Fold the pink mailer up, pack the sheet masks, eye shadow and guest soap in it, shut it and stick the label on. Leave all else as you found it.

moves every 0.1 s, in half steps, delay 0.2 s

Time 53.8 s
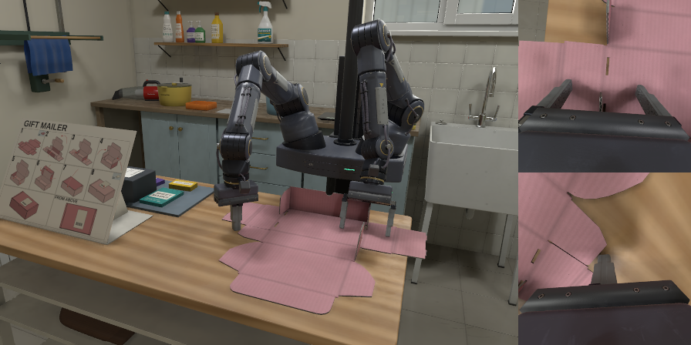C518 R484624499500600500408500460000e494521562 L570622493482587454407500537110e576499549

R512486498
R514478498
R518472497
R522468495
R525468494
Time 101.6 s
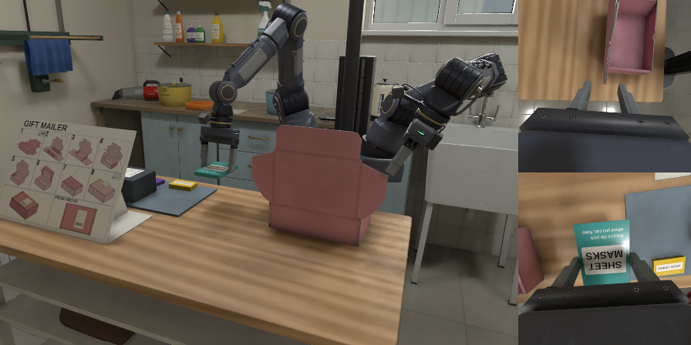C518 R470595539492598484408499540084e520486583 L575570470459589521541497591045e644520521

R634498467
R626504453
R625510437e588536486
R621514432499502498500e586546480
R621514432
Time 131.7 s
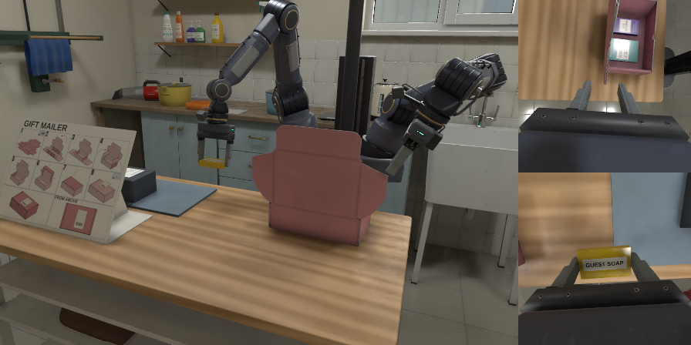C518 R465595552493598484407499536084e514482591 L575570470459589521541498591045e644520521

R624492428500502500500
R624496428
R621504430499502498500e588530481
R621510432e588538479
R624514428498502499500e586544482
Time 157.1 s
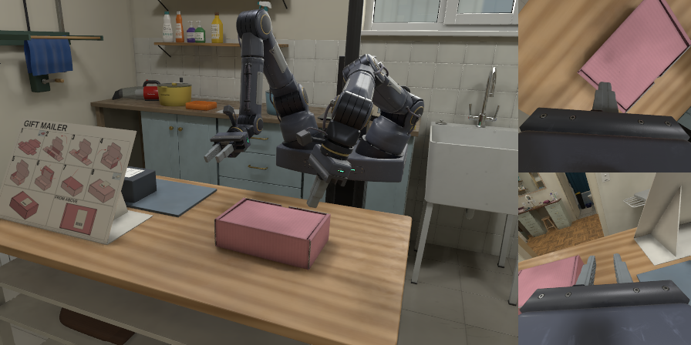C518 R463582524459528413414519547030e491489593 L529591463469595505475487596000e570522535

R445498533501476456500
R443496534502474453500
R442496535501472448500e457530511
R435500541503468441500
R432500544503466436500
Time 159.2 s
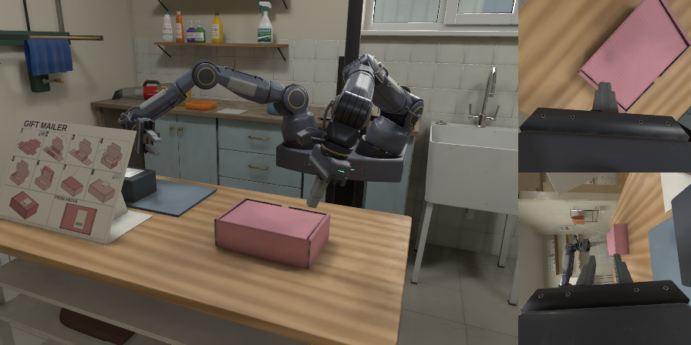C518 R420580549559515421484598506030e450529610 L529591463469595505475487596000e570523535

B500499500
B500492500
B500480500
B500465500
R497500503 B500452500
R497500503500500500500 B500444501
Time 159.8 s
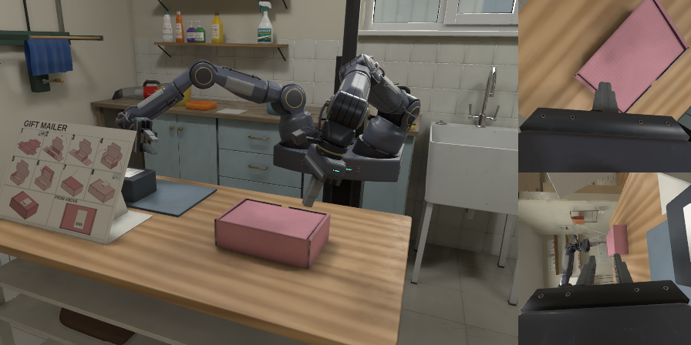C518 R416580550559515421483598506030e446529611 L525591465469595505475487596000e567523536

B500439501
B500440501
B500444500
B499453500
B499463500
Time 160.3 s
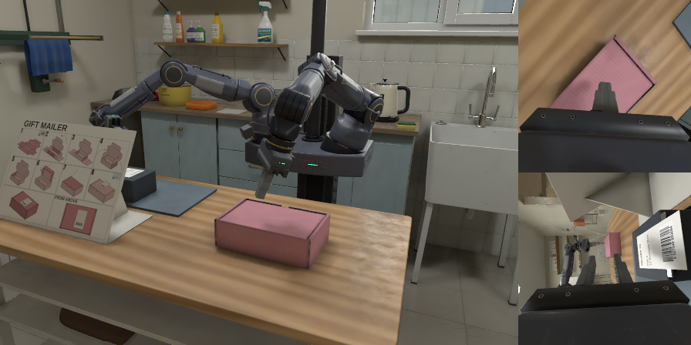C518 R387581562559515421484598506030e419529622 L496591477469595505475487596000e540523547

B500476500
hold
hold
hold
R501498504
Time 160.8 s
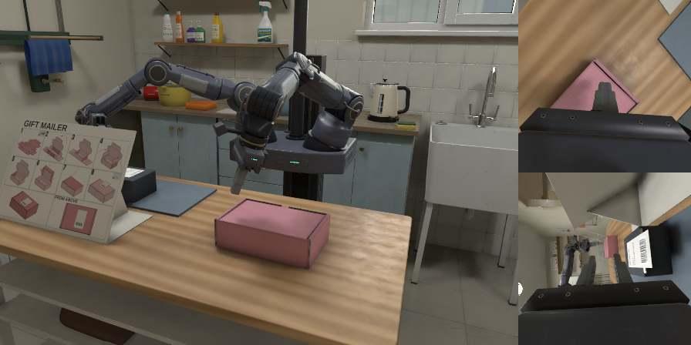C518 R374581567559515421484598507030e404528628 L484591482469595505475487596000e525522553

hold
hold
hold
R498546507503500510500 L547504483
R493594511507500517500 L590512466
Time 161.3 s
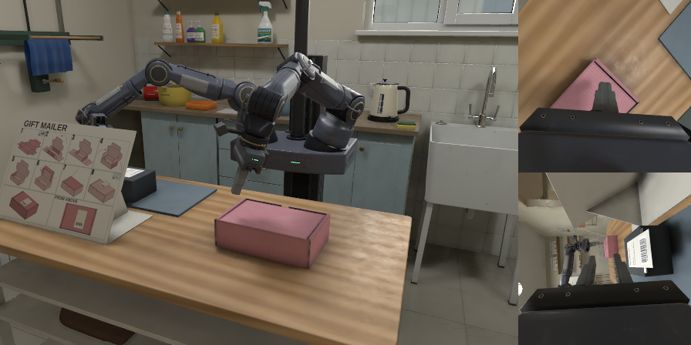C518 R375581567559515421484598507030e404529628 L484591482469595505475487596000e525523553

R504600499506500513500 L610516458
R516574483 L609514458
R525542472 L609512458
R527522471500502500470 L610514458
R521506479 L610514458
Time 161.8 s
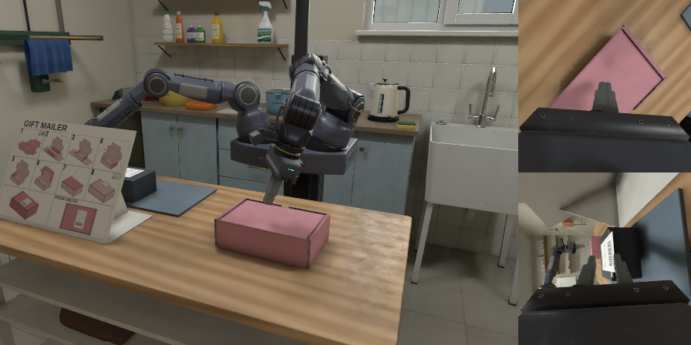C518 R375600565558522422476597510030e403539625 L507594472469595505475487596000e533523547

L602514463
L564508478
hold
hold
hold
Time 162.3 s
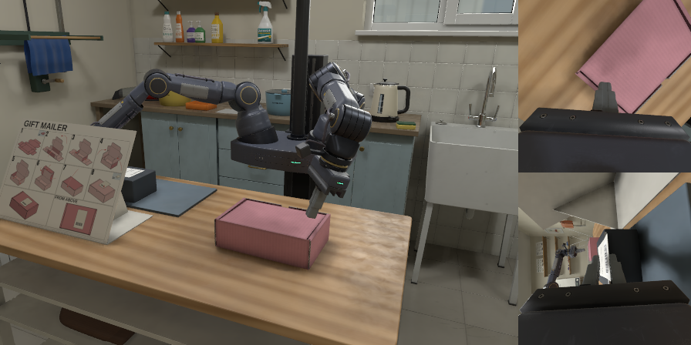C518 R378602562557522421476597510009e403539623 L529597463469595505475487596000e547528538

hold
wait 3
R501498504
hold
hold
hold
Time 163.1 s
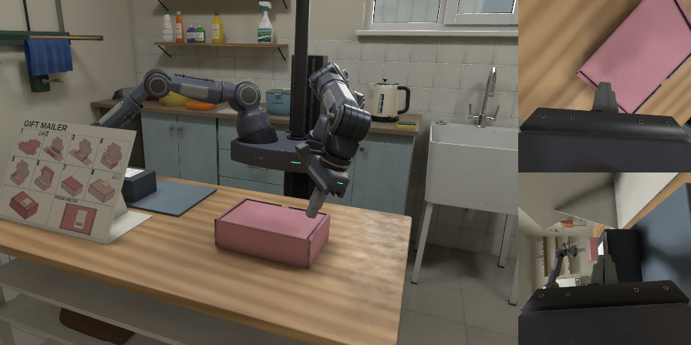C518 R378602562558522421476597510000e403539623 L529597463469595505475487596000e547528538

Re493504512
Re490504522
R499494504e492502521
R498478507e498490513
R496456507e502474512
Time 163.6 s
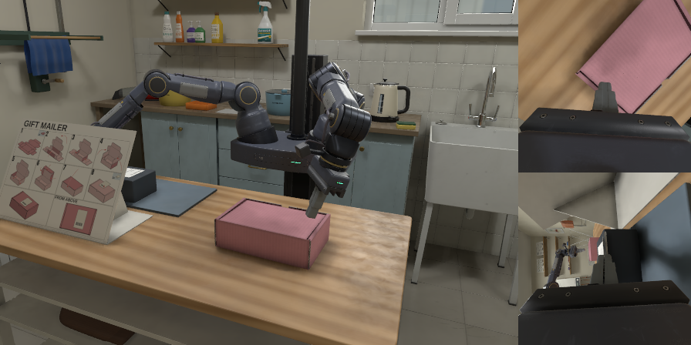C518 R378602562557522421476597510000e403539625 L529597463469595505475487596000e547528538

R501422504
R513402494
R542426474501512502500
R573472457502524501500 L504500501
R595494448502532501500
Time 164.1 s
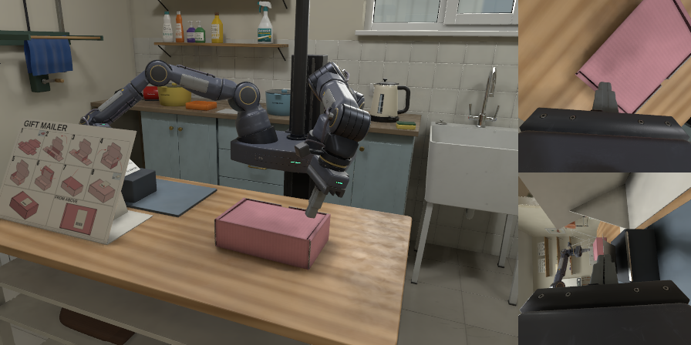C518 R378588562557522421476597510000e405528629 L529597463469595505475487596000e547528538

R604498443502536501500
R613498440505540503500
R615498440505540503500
R610500443504538501500
R604500445506536500500e542468473
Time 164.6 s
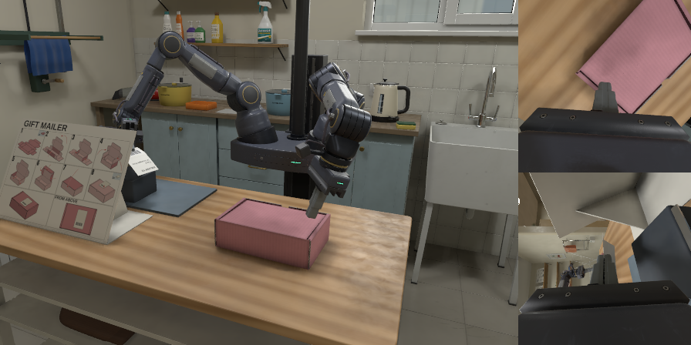C518 R401584548531525408479596519000e418504629 L529597463469595505475487596000e547528538

R599500447506534500500e545476457
R595498448504534501500e548484444
R594500450504534501500e556490429
R594498450503534503500e570492416
R595500448503536503500
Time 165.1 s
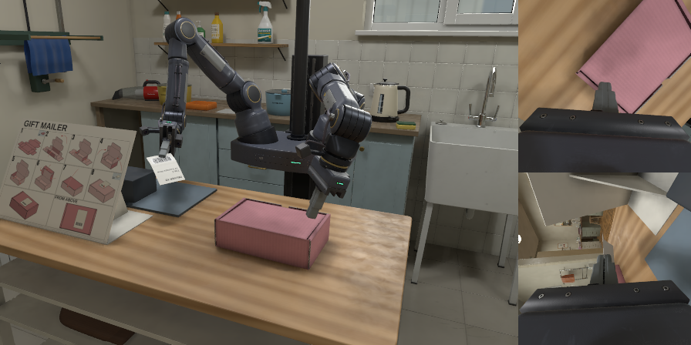C518 R429584532500529404486595529000e429495621 L529598463469595505475487596000e547529538

R596500445505538503500
R599498442504540501500
R602498444502540501500
R607498440502542501500
R607498440504542501500
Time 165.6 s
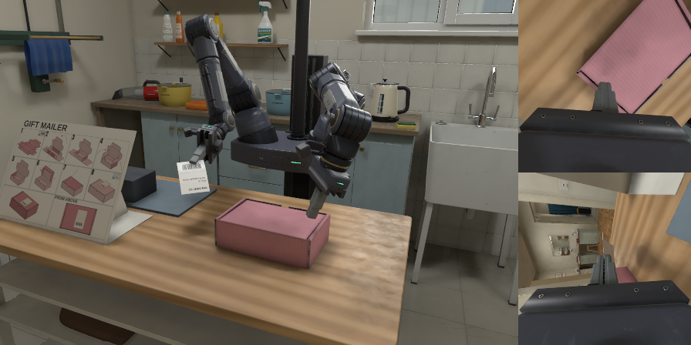C518 R454584518470533410494593536000e452495599 L529597463469595505475487596000e547528538

R613498438504542501500
R608498442504540501500
R606500443504540501500
R595500448502536501500
R579500457502530501500
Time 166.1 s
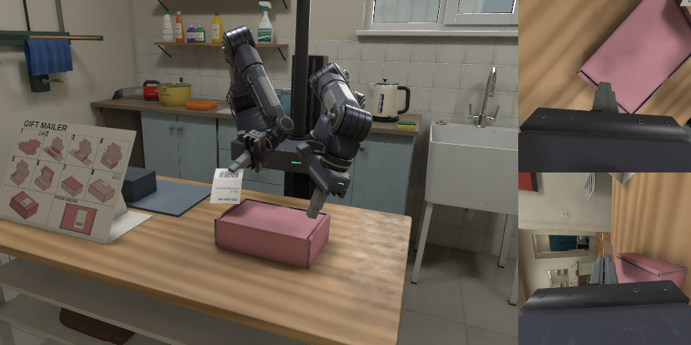C518 R483584501440535428506592539000e484505582 L530597463469595505475487596000e547528538

R566498463502524501500
R561496467502522501500
R544496478500516500500
hold
hold
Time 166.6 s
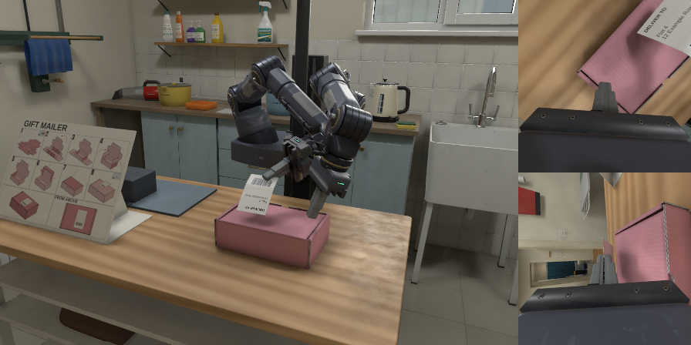C518 R504585489422536449516590540000e507527574 L530597463469595505475487596000e547528538

R496496501
hold
hold
R499518502
R499544504
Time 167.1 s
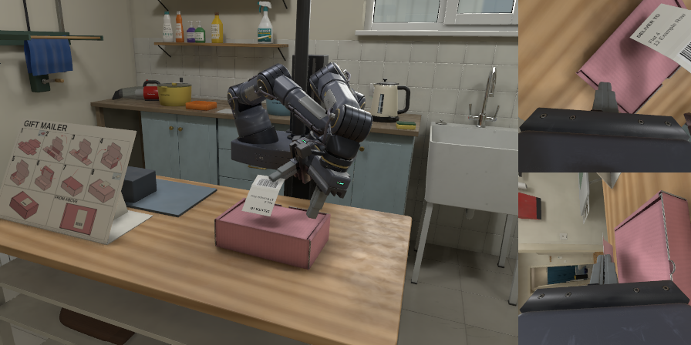C518 R507585488421536451517591539000e509531574 L530597463469595505475487596000e547528538

R502552508
R504542511 L497498505
R504536513 L472500517
R502534514 L437502534
R502532514 L413504545
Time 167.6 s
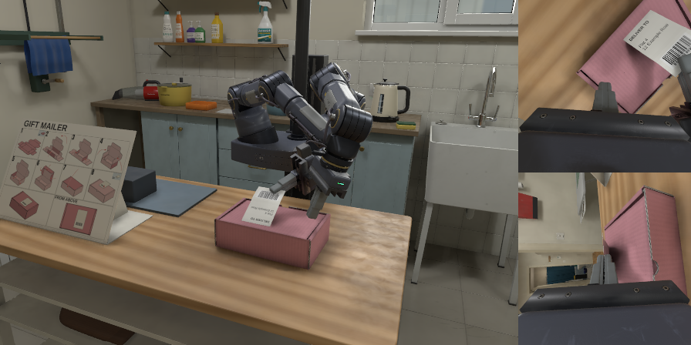C518 R507594489421536451517591539000e511537573 L530598463469595505475487596000e547528538

R502532512 L408506549
R502522508 L413514550
L417524549
L442524537
L476518518
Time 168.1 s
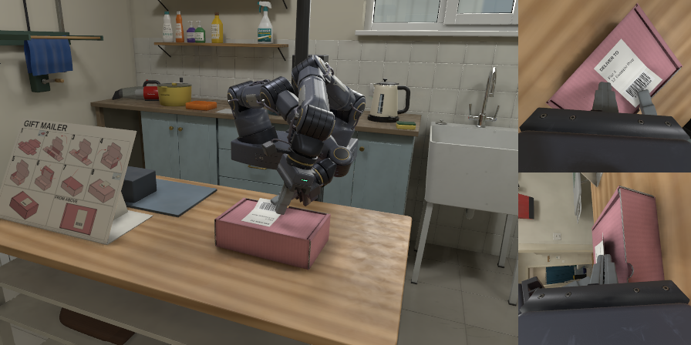C518 R508603491421536451517591538000e512541573 L509600473469595505475487596000e533524547

L497518505
L501518502
Re493506496 L501514502
Re483510493
Re476516489 L501512502
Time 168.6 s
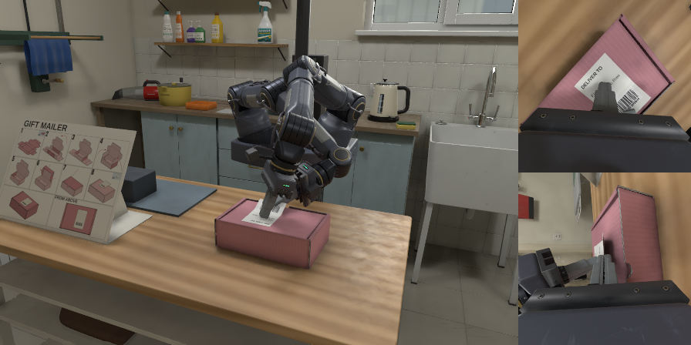C518 R508603491421536451517591538000e512542573 L502605478469595505475487596000e529524549

Re476518489
R499496502500500500512e479514492
R499494502e488510493
R499492502
hold
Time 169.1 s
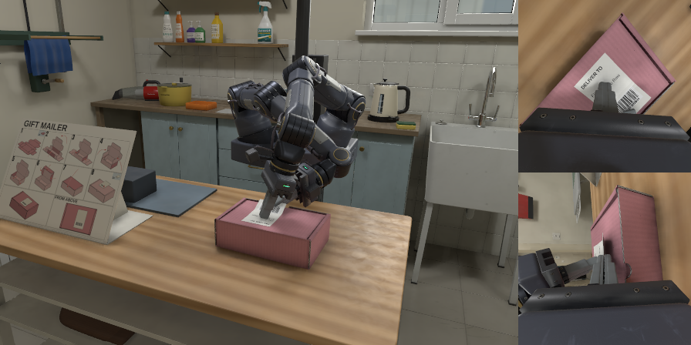C518 R508603491421536451517591539000e507545570 L502605478469595505475487596000e529525549

hold
hold
R501498504
R504498513
R510496526
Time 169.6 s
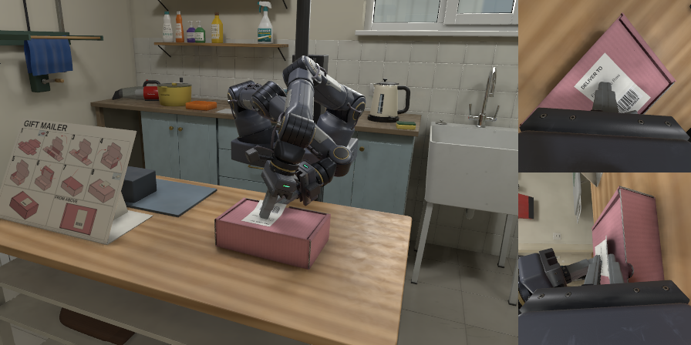C518 R508602491421536451517591539012e506545570 L502605478469595505475487596000e529525549

R517492541
R520484552 L501510502
R519464569 L499496502
R510444581e468440506 L502484506e505488503
R481438581e450426509 L511484530496500499500e499458523
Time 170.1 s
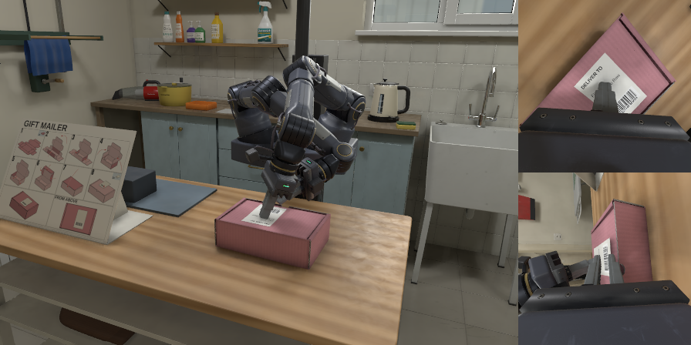C518 R512600499421536450517591539012e505540571 L502605478469595505475487596000e529525549

R445442573e447412518 L523494554494500500500e490440541
R423446570e439408525 L517506547
R417448563497506497500e424428523 L508514519
R410446546479520487500e416450519 L501520502500500500500
R402438530459536477500e411466517 L500516500
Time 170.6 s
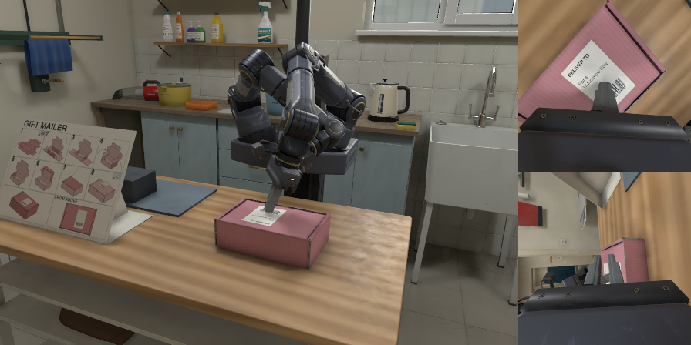C518 R504586518421536450517591538012e493519575 L505604485469595502475489596000e528515555

R396432523447546470500e409464524 L501504502
R397434519446546468500e436444543 L502490506
R396432521444548469500e458426561 L513488528491498499500
R403432525447546470500e457436563 L522490550483496499500
R429448522460534479500 L517500543487498500500
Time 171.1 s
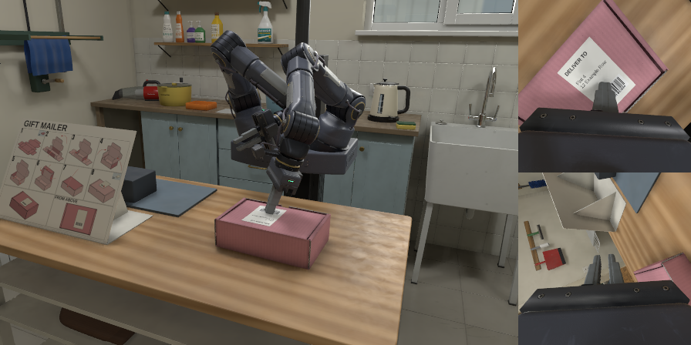C518 R479570526416537461542591497012e472505582 L505605485469595503475489596000e527515555

R464474511480516489500 L508510519e506486506
L502512501
R502500499 L502504499500500500500
hold
hold
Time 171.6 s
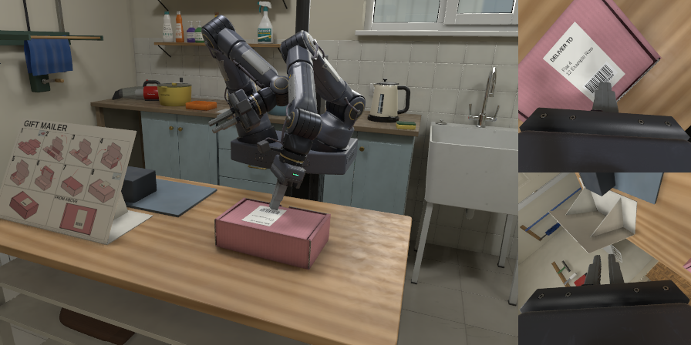C518 R464560530414542471550577462012e465496592 L508605492469595495474497596000e527507562

hold
R459478510478518490500 L502512499
R419456521456536480540 L502518499
R395446526446544475540 L502508499
R396452521446542475540 L498494492499498498500
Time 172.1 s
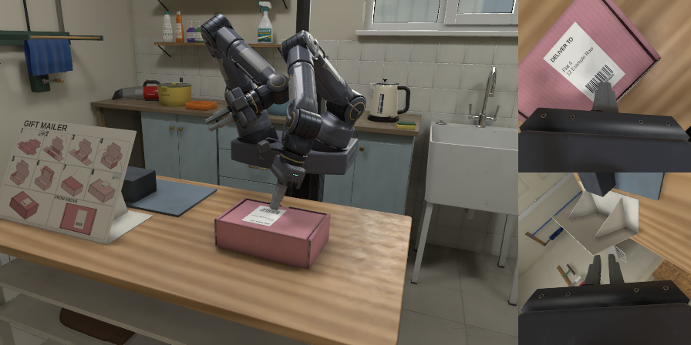C518 R458557531413542474550571450012e463495594 L508606492469595494474497596000e527507562

R394470509446542475540 L483488459488498502500
R389488499446544475540 L466486425477496507500
R384500491447544477531 L459490408473496508500
R384502490447542477500 L460492410473496508500
R384502491446542475500 L474500443483498505500
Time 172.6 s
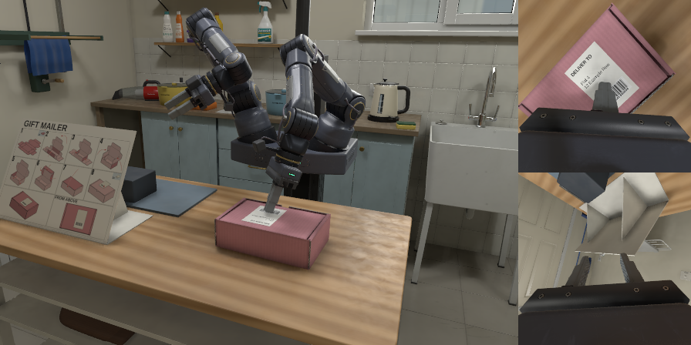C518 R433550534416551484535530411053e449489608 L505604484468594487472504596000e527510560

R386500491446542475500 L490510482
R386500491446542475500e456522513 L500516500
R386502489444542475500e455526510 L501516502
R385504487444542475500 L501496502
R396504488451538477500 L507472504500500500540
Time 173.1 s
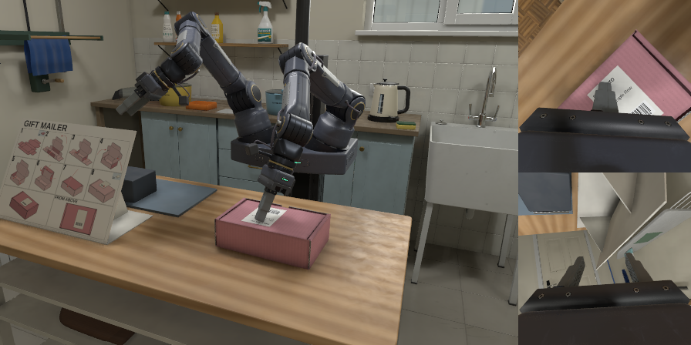C518 R399551531425564488493473404070e438492613 L499605472464590474470515594000e526516556

R431500494469524487500 L536448508500500500540
R479496500488508495500 L570434516500500500540
L589434519500500500540
L589436519500500500540
R502500501501500502500 L589436519500500500540
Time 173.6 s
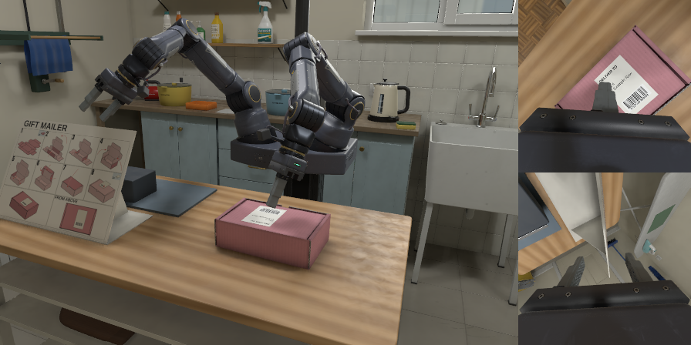C518 R380551528431570485467450420070e431497615 L508594473465590474470515594000e530508559

R502500501 L587436519500500500540
L589436519502500499540
L584440516502500499540e550462514
L554462511500500500540
L518488505500500500540
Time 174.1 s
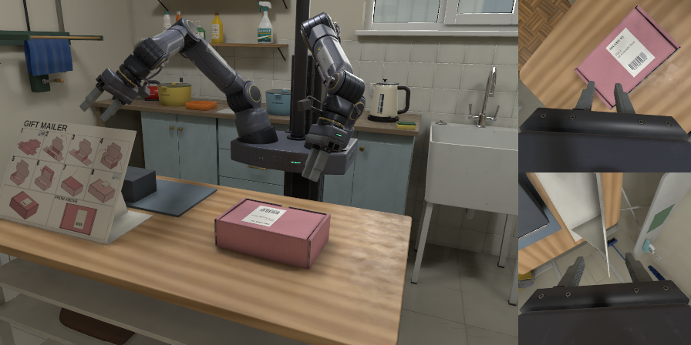C518 R381551528430570485468450420070e431497615 L531578478465590474470515594040e542494564

L501500502500500500540
L501500502500500500534
hold
hold
R465534494500498500500 L557490503504480501500
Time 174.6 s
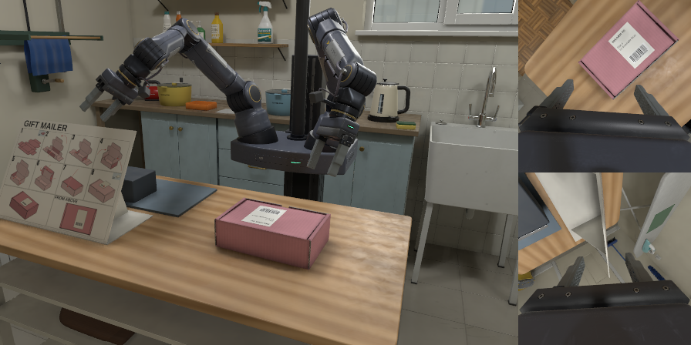C518 R381552528430570485468450419070e431497614 L536575479464590474470515594105e546491565

R429570488500496500470 L613482507507460502500
R429572488 L643480509509450501500
R456544493498498501460 L641480509509450503500
R480520498498500501460 L641480509509452503500
R494506502500500500460 L639478510509452503500
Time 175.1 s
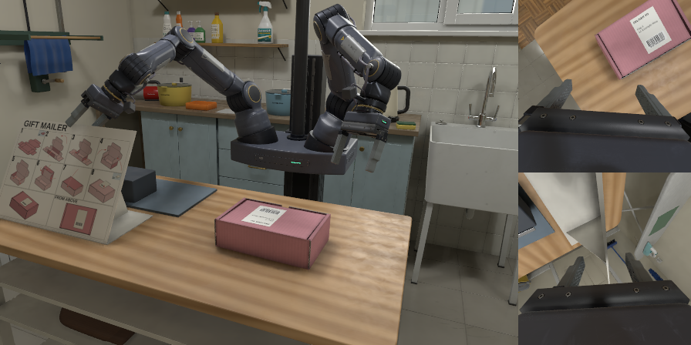C518 R369563526430570484469450419070e427504611 L558572480471591470446510583110e551488566

R501500502500500500460 L636480508509452501500
R501498502500500500460 L640480507509450501500
R501498502500500500469 L640480507509452501500
L628480509509456501500
L582488508506472500500
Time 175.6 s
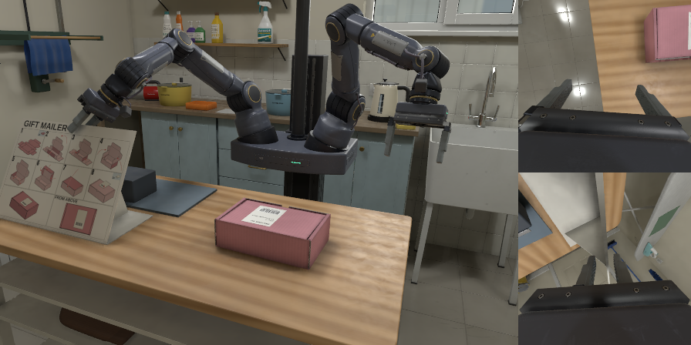C518 R367565526430570484469450419030e426506610 L594566481483593467415502552110e560489563

L530496503
L501498502500498500500
hold
hold
hold
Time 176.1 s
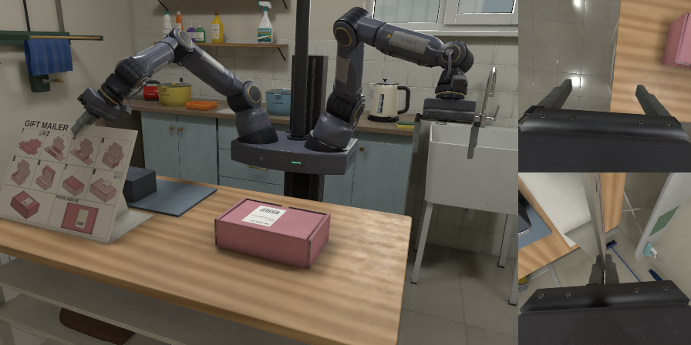C518 R368564525431570484469450419003e426506610 L608565482487594468407500537110e565491558

hold
hold
L498498501
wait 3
R506450505500494500500
R514402504500486500500
R528382504496472501500
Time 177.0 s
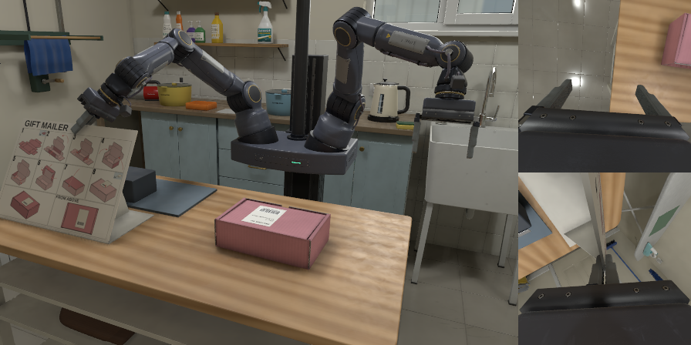C518 R368564525431570483469450419003e426506610 L608565482488594468407500537110e565491558

R543406504497460503500
R554434504499446502500
R566458503501436502500
R576474504502430499500
R587478498498430501500
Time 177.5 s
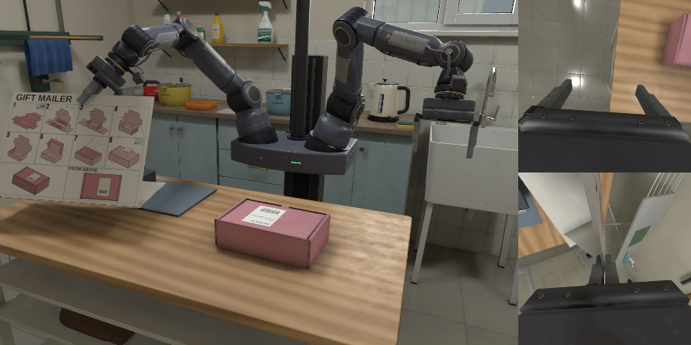C518 R375543526437570467489450414003e428495624 L608564482488594468407500537110e565491558

R603486496498430501500
R615492494498432501500
R617494491498434501500e475516528
R619496491498432501500e465528517
R626498489499432498500
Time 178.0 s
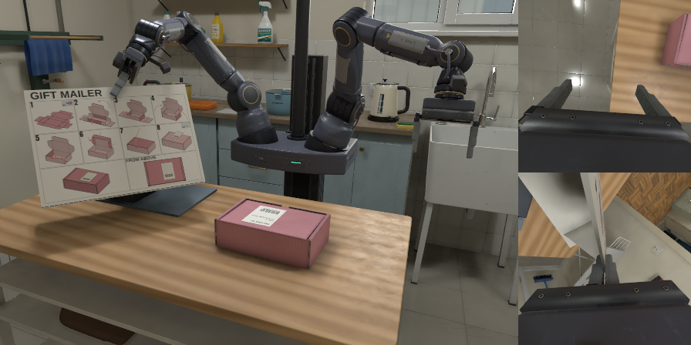C518 R398538525469571436543451424003e427491641 L608564482488594468407500537110e565491558

R628498486498436499500
R629498485498438499500
R629498485498436499500
R629498485499438498500
R628498486499440498500
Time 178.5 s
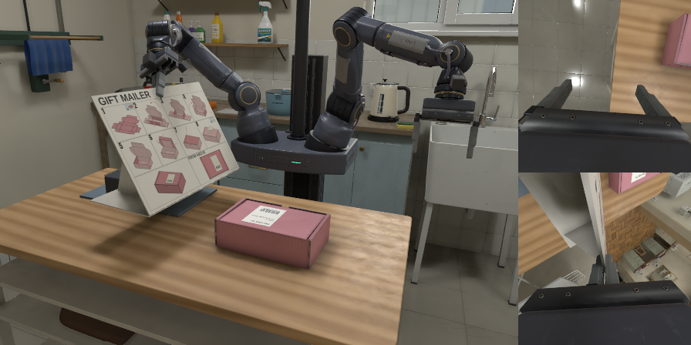C518 R433538522514571431581451467003e419499641 L608564482488594468407500537110e565491558

R629496485498442499500
R630496487497444497500
R626498489499446496500
R628498488499444498500
R628498486499446498500
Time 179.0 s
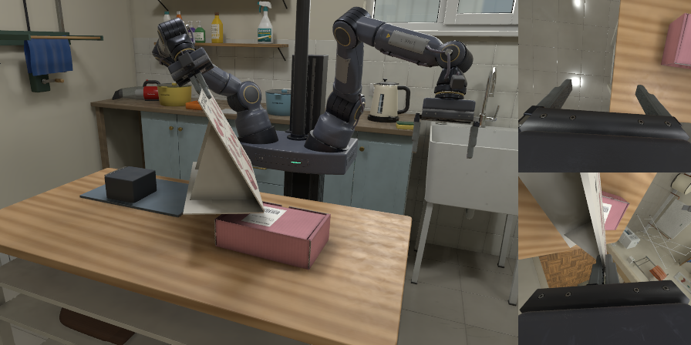C518 R467538517549571449586451514003e416511621 L608564482488594468407500537110e565491558

R630498487499446498500
R629498490499446496500
R625498493497446497500
R627502492499444498500
R625512491499446498500
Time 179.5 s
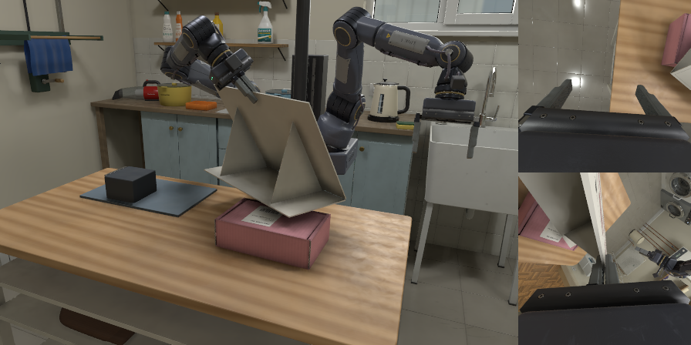C518 R501538513568571481567450555003e430520593 L608565482488594468407500537110e565491558

R607540494499458498500
R579570499499470498500
R540598500499484498500
R511606503
R495582504
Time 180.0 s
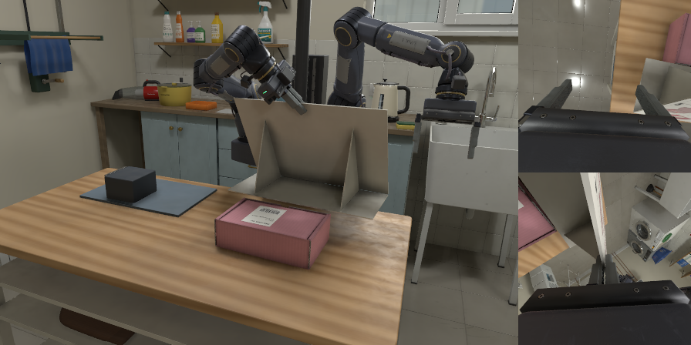C518 R530547511570570511538450578003e458528574 L608565482487594468407500537110e565491558

R495540506
R499514504
R501508502500500500537
R499506502
hold
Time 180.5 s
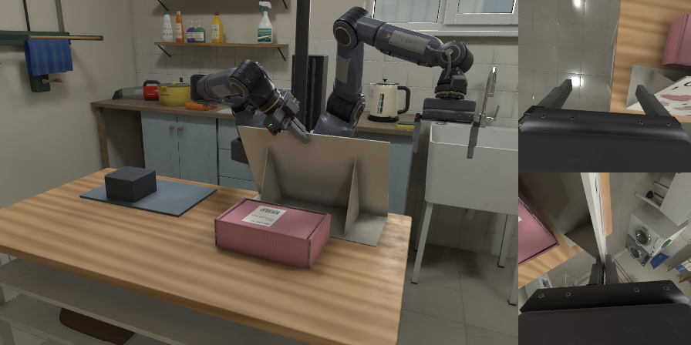C518 R532564511570570513536450579003e455537572 L608565482487594468407500537110e565491558

hold
hold
R497498503
hold
hold
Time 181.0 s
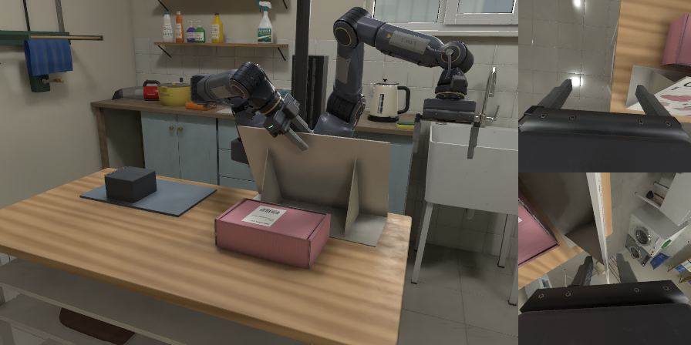C518 R532565511570570513536450579040e455538572 L608565482487594468407500537110e565491558

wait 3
R497498505
hold
R497498503
hold
hold
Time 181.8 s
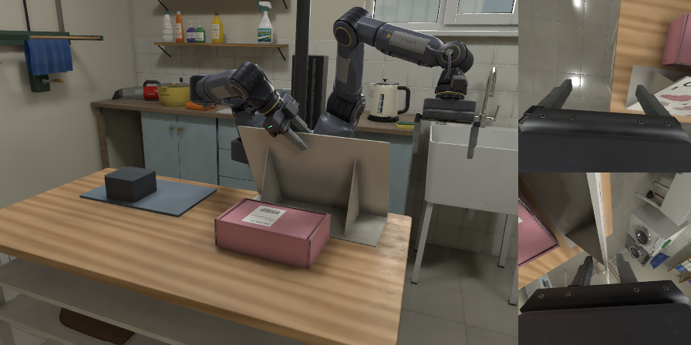C518 R531565511570570513536450579040e454538572 L608565482487594468407500537110e565491558

R468466499
R439436500500500500540
R437428526500500500540
R451436559500500500540
R458438582500500500540
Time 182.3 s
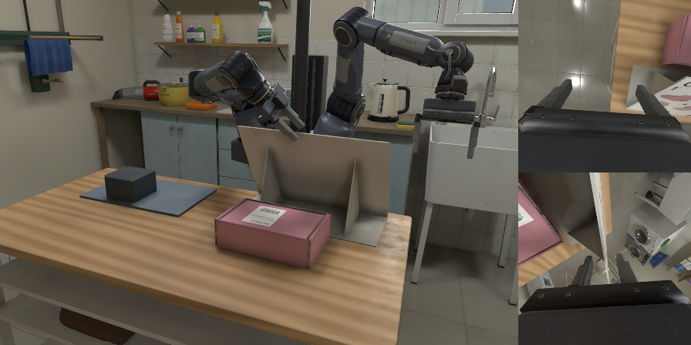C518 R523557511570570512536450579040e453535574 L608565482487594468407500537110e565491558

R462440587500500500540
R464442586500498500540
R467446583500498500532 L499498502
R478464557
hold
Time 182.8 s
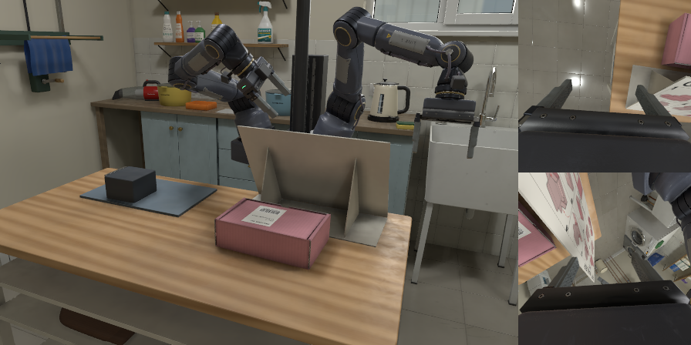C518 R513541531570570512536450579098e435526586 L608565482487594468407500537110e565491558

hold
hold
hold
hold
hold
